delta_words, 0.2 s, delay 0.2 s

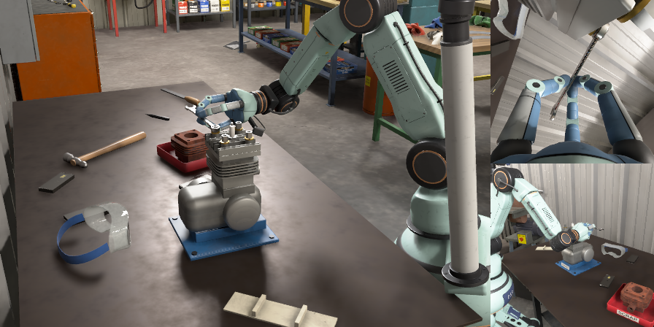R -106 447 1277, -81 -1 -59, 1 -100 -1, 1, tips 0 -12 146, 6 4 146, -6 4 145. Base. Camera 711, 0 41 91, 100 0 0

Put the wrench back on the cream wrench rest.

R up 2 tipaway 0 close 1t500513493i484491488m515491490 B500500500
